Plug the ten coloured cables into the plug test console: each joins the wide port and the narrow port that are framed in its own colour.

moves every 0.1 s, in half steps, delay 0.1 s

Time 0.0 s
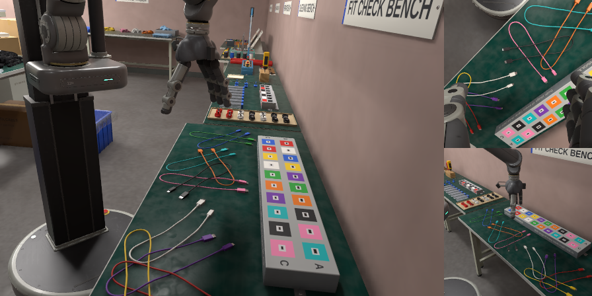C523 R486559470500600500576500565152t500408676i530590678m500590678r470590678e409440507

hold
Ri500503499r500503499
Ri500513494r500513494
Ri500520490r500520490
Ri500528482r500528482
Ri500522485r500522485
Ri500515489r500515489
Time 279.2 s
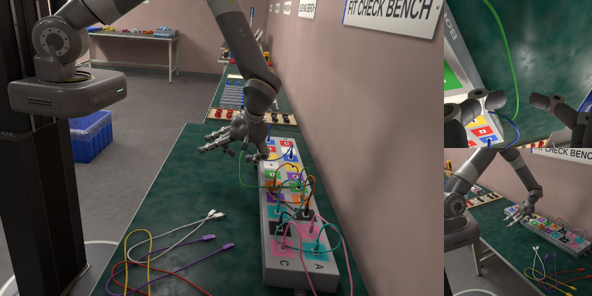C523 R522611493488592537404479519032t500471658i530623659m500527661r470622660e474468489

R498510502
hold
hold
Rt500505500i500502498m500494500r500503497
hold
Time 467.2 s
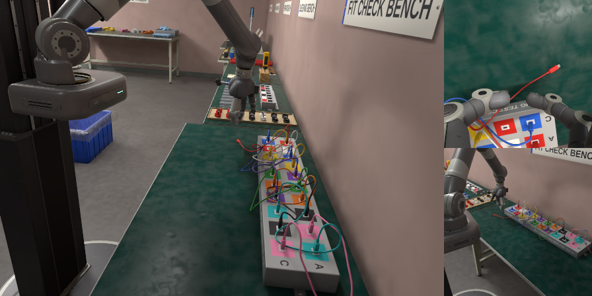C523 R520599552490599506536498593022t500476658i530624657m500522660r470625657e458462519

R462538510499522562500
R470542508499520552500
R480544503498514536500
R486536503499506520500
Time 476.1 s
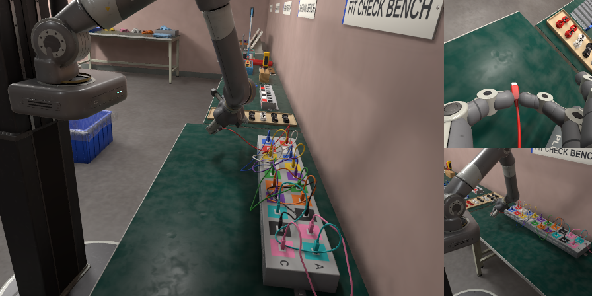C523 R508605556487571569574461555005t500482659i530595676m500511661r470601674e475470484

R528440470471488445500t500507496m500491495r500498501
R530442470469488448500t500508495m500489493
R530444470465486450500t500509494m500487492
R532446470463486452500t500510494m500486491
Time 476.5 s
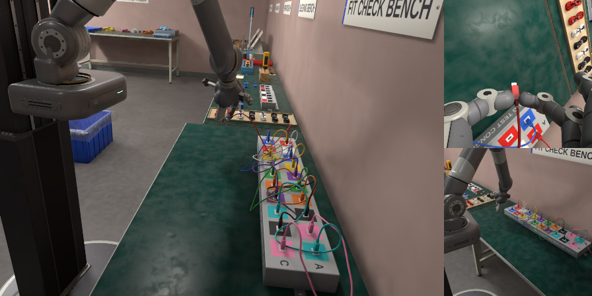C523 R515591549515584553549447570005t500482659i530594676m500511661r470598675e457451485

R537452472460486454500t500511493m500484490
R539458472458486456500t500512492m500483489r500499500
R535470480464488466500
R529482484473492477500r500499500
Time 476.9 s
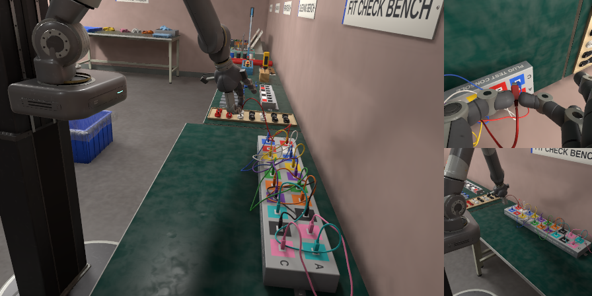C523 R524579541543586528519461590005t500482659i530594676m500511660r470597676e441441495

R527488489477494481500r500498501
R527490489475494481500
R545506484473494479500e501518560
R571526482469494480500e535538554
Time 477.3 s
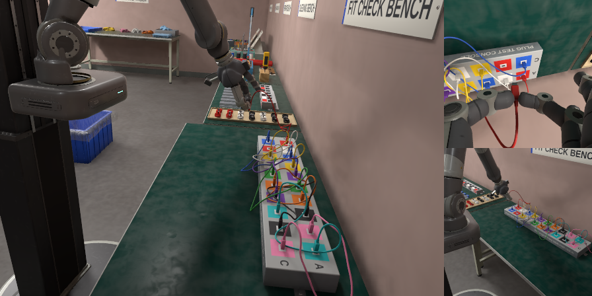C523 R530577538553583516511474596005t500482659i530594676m500511660r470596676e436441504

R577554484477496487500e568552536
R568572494492498494500
R550570499
R536558502
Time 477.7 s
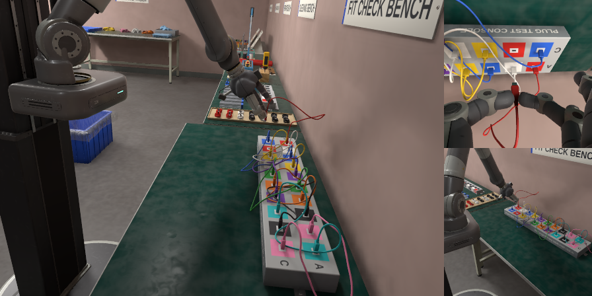C523 R545587535561579506506489599005t500482659i530594676m500511660r470595677e449451512

R518534505
R506512502
Rt500512493m500484491r500499500
Rt500509495i500499501m500489494
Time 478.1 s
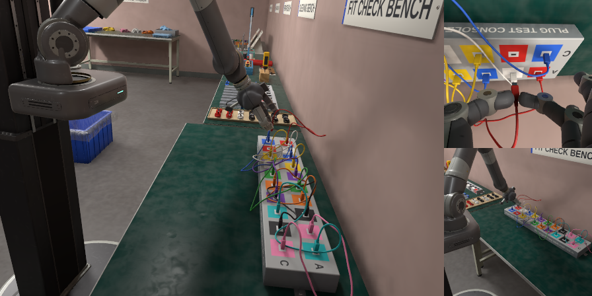C523 R551595535561579506506488599005t500482659i530594676m500511660r470595677e457458511

Rt500507496m500492496r500499500
hold
Ri500500499
Ri500501499r500501500
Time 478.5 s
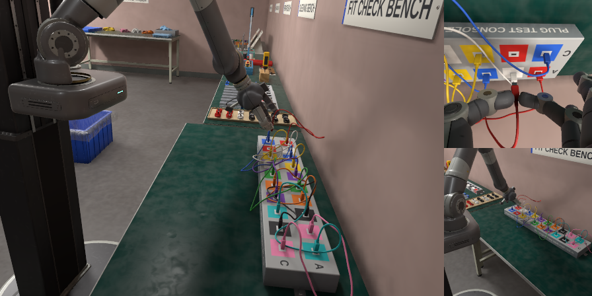C523 R550595535561579506506488599005t500482659i530593677m500511661r470593677e457458511

hold
R498502500
R500508500500498500500
R502516502500496500500
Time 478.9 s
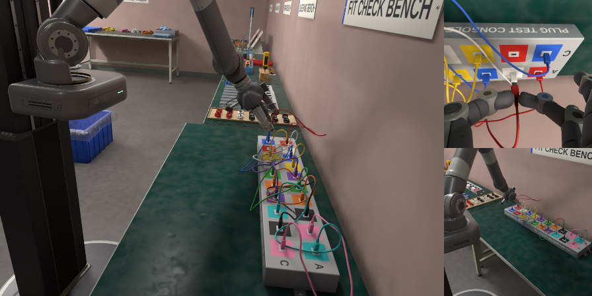C523 R550595535561579506505488599005t500482659i530594676m500511661r470595677e458458510

R502522502502494502500
R500528502504492502500
R500532500504492502500
R500534500504494500500
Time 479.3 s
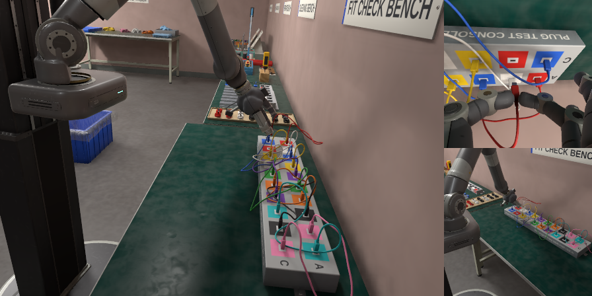C523 R551600535560579510501487599005t500482659i530594676m500511661r470595677e463461506

R500532502
R498526500m500491495
R498520500
R498514500
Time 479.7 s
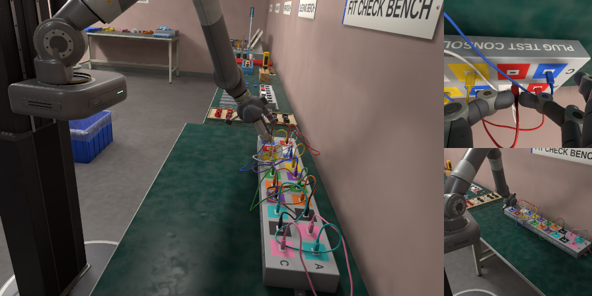C523 R551607536560579512499485599005t500482659i530594676m500511661r470595677e468466502

R498508500
hold
R500500498
hold
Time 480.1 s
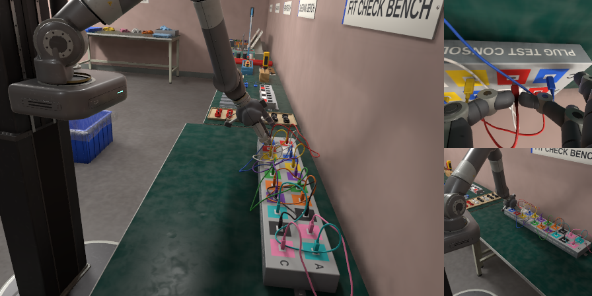C523 R550609536560579513499485599005t500482659i530594676m500511661r470595677e470467502

hold
hold
hold
hold
